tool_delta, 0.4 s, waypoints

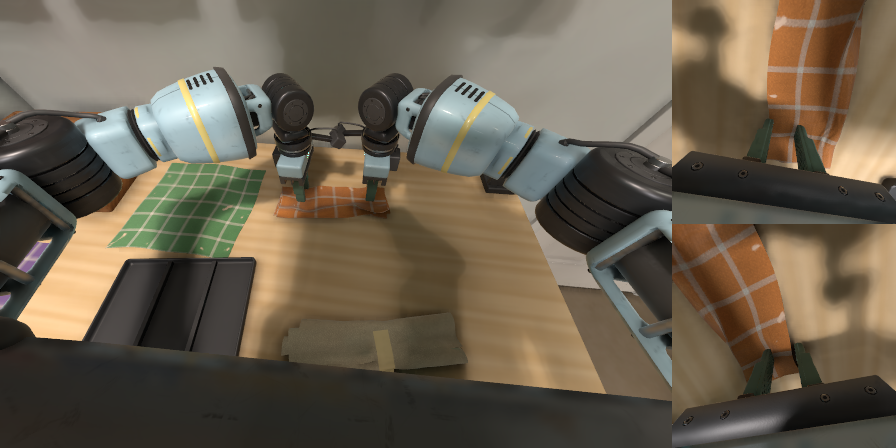R 82 415 388, 0 100 0, 13 0 99, 30. L -79 416 388, 1 100 -1, -13 -1 -99, 30. Base. Head 5 55. Camera 431, 0 82 57, 100 0 0

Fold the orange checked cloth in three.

R500515500500500500499 L500488501500500500499 B500500500
